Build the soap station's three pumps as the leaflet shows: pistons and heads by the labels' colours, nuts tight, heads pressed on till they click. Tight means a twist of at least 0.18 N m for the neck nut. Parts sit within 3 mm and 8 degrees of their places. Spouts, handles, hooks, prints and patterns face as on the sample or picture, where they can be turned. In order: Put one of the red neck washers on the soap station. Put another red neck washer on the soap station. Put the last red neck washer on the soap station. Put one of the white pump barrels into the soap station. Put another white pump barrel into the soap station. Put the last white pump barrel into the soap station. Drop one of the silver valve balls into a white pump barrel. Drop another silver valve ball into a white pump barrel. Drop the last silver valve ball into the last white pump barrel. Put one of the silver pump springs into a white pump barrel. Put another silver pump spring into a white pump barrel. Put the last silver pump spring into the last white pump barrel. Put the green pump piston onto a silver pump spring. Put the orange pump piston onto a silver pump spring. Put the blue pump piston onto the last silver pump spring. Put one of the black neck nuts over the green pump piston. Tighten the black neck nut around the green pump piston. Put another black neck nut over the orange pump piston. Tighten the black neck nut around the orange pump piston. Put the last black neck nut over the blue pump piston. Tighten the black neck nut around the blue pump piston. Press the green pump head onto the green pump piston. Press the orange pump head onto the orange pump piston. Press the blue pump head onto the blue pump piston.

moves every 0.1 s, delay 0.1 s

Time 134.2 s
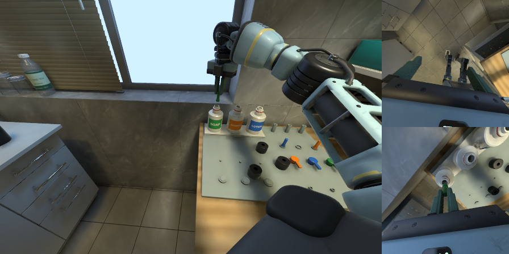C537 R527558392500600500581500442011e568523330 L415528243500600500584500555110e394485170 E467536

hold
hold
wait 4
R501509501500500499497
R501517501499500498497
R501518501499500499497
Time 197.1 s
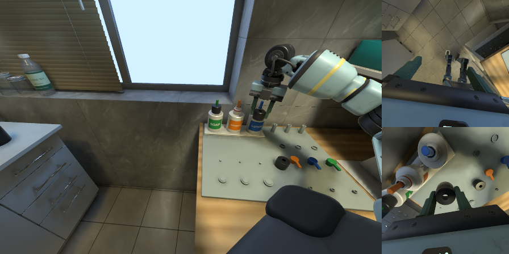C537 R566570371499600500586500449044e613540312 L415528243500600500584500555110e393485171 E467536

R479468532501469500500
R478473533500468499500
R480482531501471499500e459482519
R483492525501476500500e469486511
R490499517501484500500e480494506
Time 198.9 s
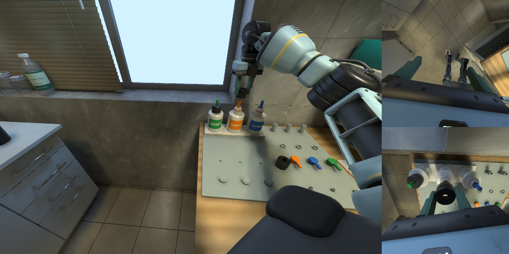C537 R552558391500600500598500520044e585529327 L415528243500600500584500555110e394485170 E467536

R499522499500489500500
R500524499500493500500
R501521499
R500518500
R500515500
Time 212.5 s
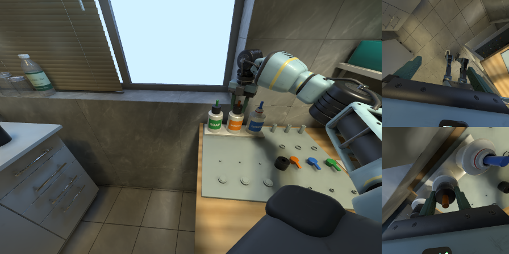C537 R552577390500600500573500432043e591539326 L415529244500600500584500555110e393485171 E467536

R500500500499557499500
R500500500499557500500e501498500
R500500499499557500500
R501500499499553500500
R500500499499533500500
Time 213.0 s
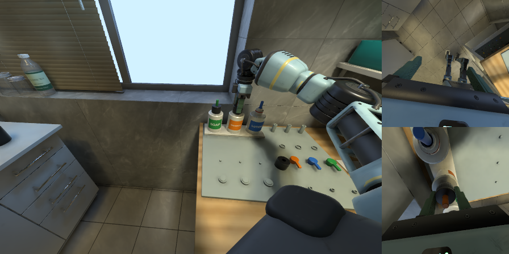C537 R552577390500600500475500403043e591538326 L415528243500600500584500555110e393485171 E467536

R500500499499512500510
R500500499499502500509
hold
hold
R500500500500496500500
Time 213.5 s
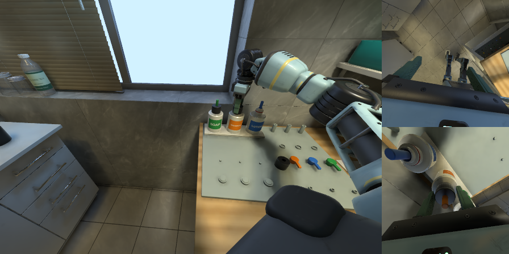C537 R552577390500600500448500415052e591538326 L415528243500600500584500555110e393485171 E467536

R500500500500476500500
R500500500500455500500
R500500500500445500500
R500500500500443500500
R500500500500443500500e501497500
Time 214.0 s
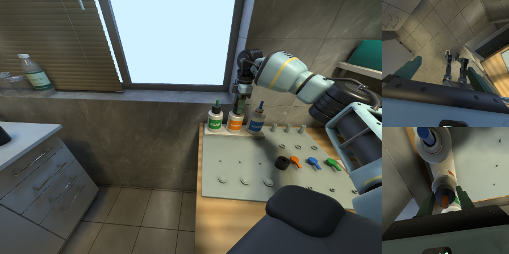C537 R552577390500600500501500400052e590539326 L415528243500600500584500555110e393485171 E467536

R500500500500443501500
R500499500500443501500
R500500500500443500500
R500500500500443500500
R500500500500443500500
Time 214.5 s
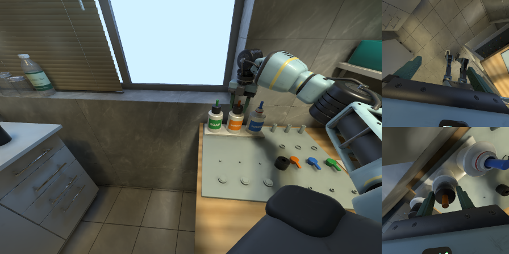C537 R552577390500600500589500454052e590538326 L415528243500600500584500555110e393485171 E467536

R500500500500444500500
R500500500500447500496e501498500
R500500500500467500500
R500500500500488500496
hold
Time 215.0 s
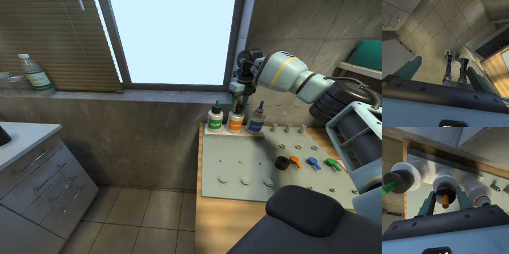C537 R552577390500600500590500543048e590538326 L415528243500600500584500555110e393485171 E467536

R500500500500500500496
hold
R500500500500500500496
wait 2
R500500500500524500500
R500500500500548500506
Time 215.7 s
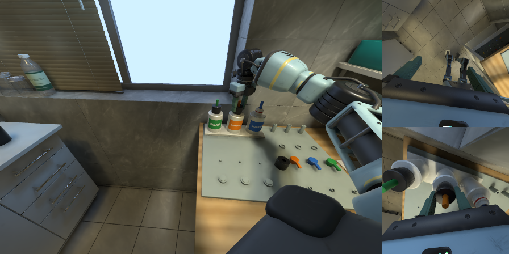C537 R552577390500600500589500545043e590538326 L415528243500600500584500555110e393485171 E467536

R500500500500557500500
R500500500500557500500
R500500500500557500500e501498500
R500500500500557500500
R500500500500557500500
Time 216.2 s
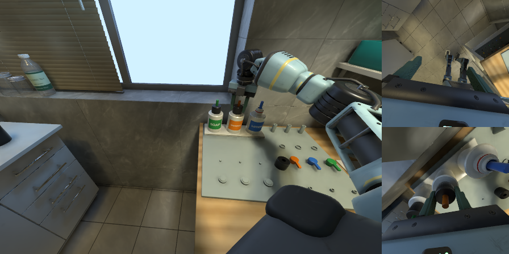C537 R552578390500600500580500440043e591539326 L415528244500600500584500555110e393486171 E467536

R500500500500557499500
R501500500500557499500
R501500500499557500500e500498500
R501500500499557500500
R501500499499553500500
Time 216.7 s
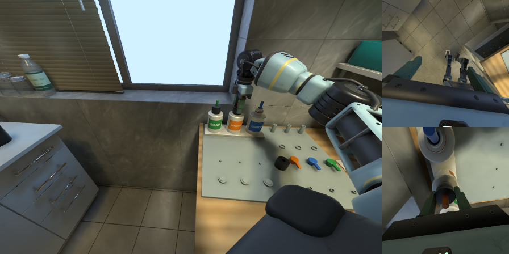C537 R552578391500600500486500401043e591539326 L415529244500600500584500555110e393486171 E467536

R501500499499533500500
R501500499499512500510
R501500499499502500509
hold
R499500500500500500500
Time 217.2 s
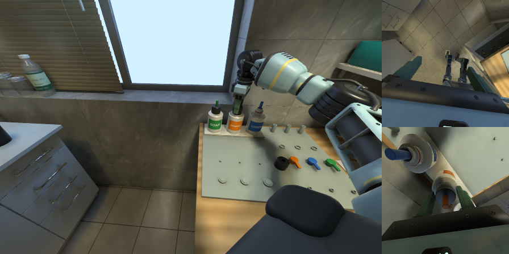C537 R552578391500600500448500415052e591539326 L415529244500600500584500555110e393486171 E467536

R499500500500496500500
R499500500500476500500
R500500500500455500500
R500500500500445500500
R500500500500443500500
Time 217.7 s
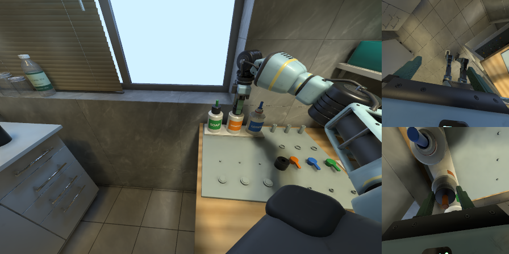C537 R552578391500600500490500400052e590539326 L415529244500600500584500555110e393486171 E467536

R500500500500443500500e501497500
R500500500500443500500
R500499500500443501500
R500500500500443501500
R500500500500443500500
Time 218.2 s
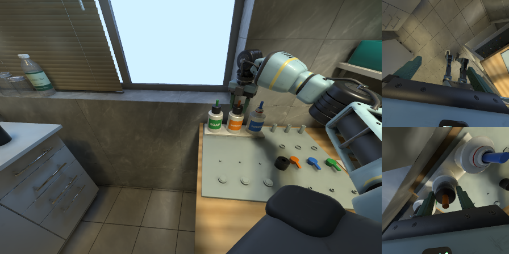C537 R552578390499600500583500444052e590538326 L415528244500600500584500555110e393485171 E467536

R500500500500443500500
R500500500500443500500
R500500500500447500496e501498500
R500500500500467500500
R500500500500488500496
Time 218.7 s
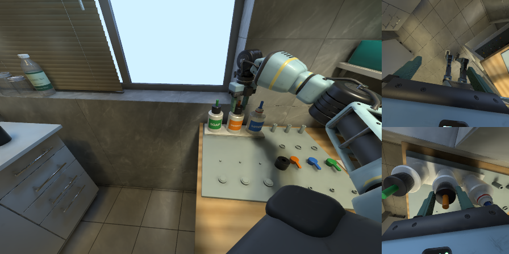C537 R552577390500600499591500541048e590538326 L415528243500600500584500555110e393485171 E467536

R500500500500498500496
R500500500500501500496
R500500500500501500496
hold
R500500500500500500496
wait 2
R500500500500524500500
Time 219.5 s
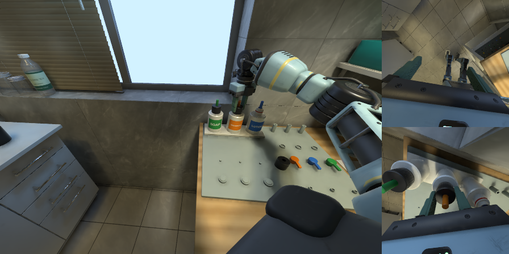C537 R552577390500600500590500544043e590538326 L415528243500600500584500555110e393485171 E467536

R500500500500548500500
R500500500500556500500
R500500500500557500500
R500500500500557500500e501498500
R500500500500557500500
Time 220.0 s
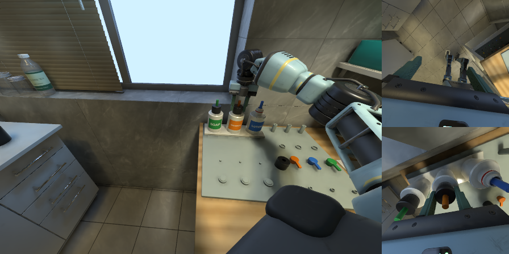C537 R552577390500600500595500468043e591539326 L415528243500600500584500555110e393485171 E467536

R500500500500557499500
R500500500499557499500
R500500500499556500500
R500500500500557500500e501498500
R500500499500557499500
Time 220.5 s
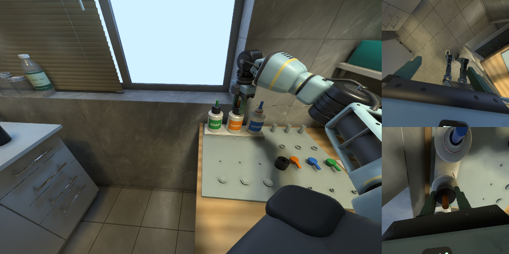C537 R552578391499600500518500402043e591539326 L415529244500600500584500555110e393485171 E467536

R500500499499553499500
R500500499499533500500
R500500499500512500510
R500500499500502500509
hold
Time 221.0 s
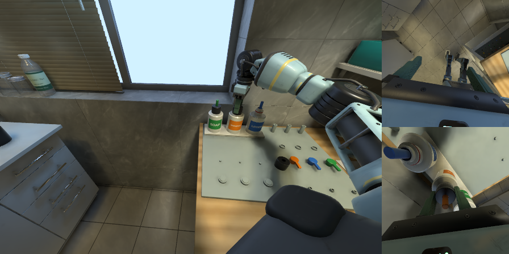C537 R552578390500600500448500415045e591539326 L415529244500600500584500555110e393485171 E467536

hold
R500500500500496500500
R500500500500479500500
R500500500500461500500
R500500500500453500500
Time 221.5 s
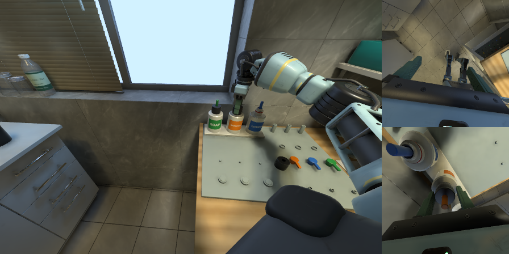C537 R552578390500600500460500408052e591539326 L415529244500600500584500555110e393486171 E467536

R500500500500451500500
R500500500500451500500e500497500 Le500501500
R500500500500451500500
R500500500500451501500
R500500500500451500500
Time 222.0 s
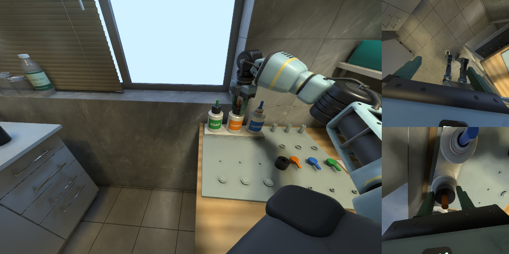C537 R552578390500600500548500412052e591538326 L415528243500600500584500555110e393485171 E467536

R501500501500451500500
R500500500500454500496
R500500500500472500500
R500500500500490500496
hold
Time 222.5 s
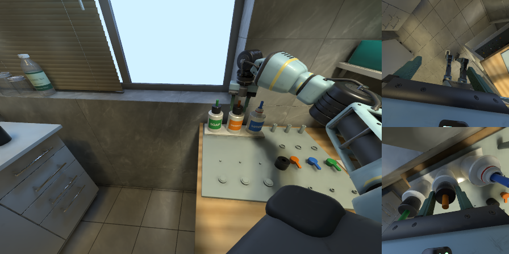C537 R552578390500600500596500473048e591539326 L415528243500600500584500555110e393485171 E467536

R500500500500500500496
hold
R500500500500500500496
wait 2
R500500500500523500500
R500500500500546500500e500497500 Le501500500
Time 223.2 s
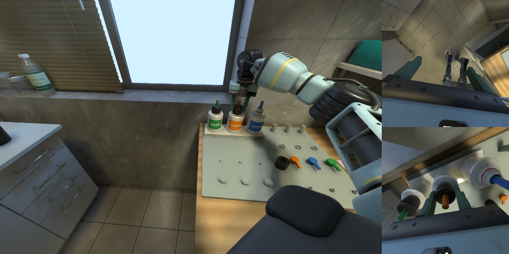C537 R552578390500600500596500471044e591539326 L415528243500600500584500555110e393485171 E467536

R500500500499554500500
R500500500499555500500
R500500500500556500500
R500500499500555499500
R501500500500556499500
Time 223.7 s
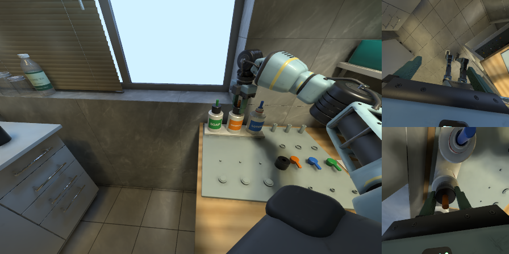C537 R552578390499600500526500404044e591538326 L415528243500600500584500555110e394485170 E467536

R501500500499553499500
R501500499499533500500
R501500499500512500500
hold
hold
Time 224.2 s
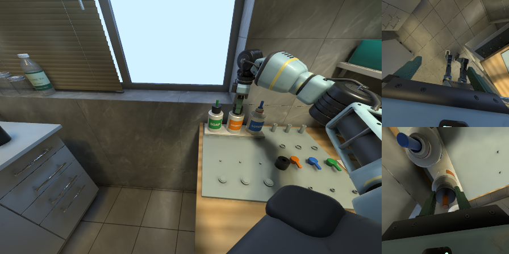C537 R552578390500600500467500405044e591539326 L415528243500600500584500555110e394485170 E467536

hold
R500501499500509500506
R500501499500517500500e501497500
R500500499499513500500
R500500499
hold
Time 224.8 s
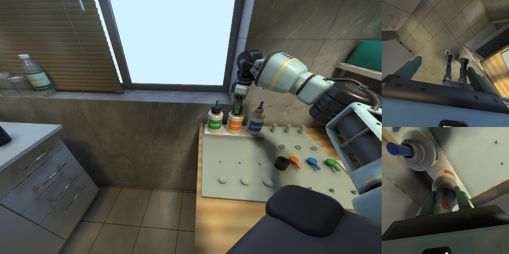C537 R552578391500600500453500412044e591539326 L415529244500600500584500555110e393485171 E467536

hold
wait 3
R500500499500501500510
hold
hold
hold
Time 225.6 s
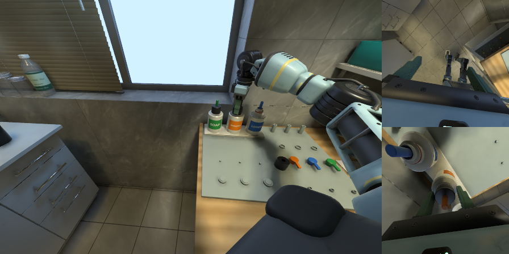C537 R552578390500600500452500412053e591539326 L415529244500600500584500555110e393485171 E467536

R500495501
R500486500
R500477500
R500471500
R500470499500499500500
R502474496500497500500
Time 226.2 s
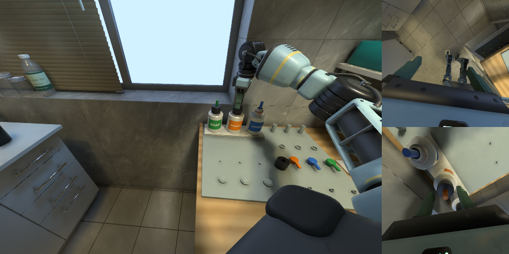C537 R552569390500600500452500412053e589535326 L415529244500600500584500555110e393485171 E467536

R507485489500493500503
R513502479500489500500
R519515471499485500500
R522522465499481500500
R524524461500479500500
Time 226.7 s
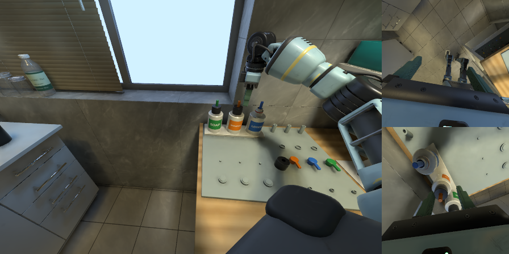C537 R557565382500600500467500406054e598536322 L415529244500600500584500555110e393485171 E467536

R524524460500478500500
R525525460499478500500
R524526460499478500500
R524525460499478500500
R524524460499478500500e531509461
